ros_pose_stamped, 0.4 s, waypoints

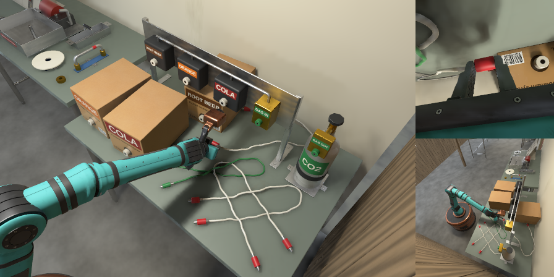R 991 6 818, 73 18 -65, -24 97 0, 31. Base. Camera 434 -511 1800, 45 44 -78, 71 -70 1
pose: {position: {x: 0.9909, y: 0.0062, z: 0.8180}, orientation: {x: -0.110, y: 0.903, z: 0.049, w: 0.413}}
gripper: {position: 0.0310}
base: {forward: 0.0000, left: 0.0000, turn_left: 0.000}

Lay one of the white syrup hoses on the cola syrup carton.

pose: {position: {x: 0.9582, y: 0.0222, z: 0.9555}, orientation: {x: -0.176, y: 0.895, z: 0.080, w: 0.403}}
gripper: {position: 0.0215}
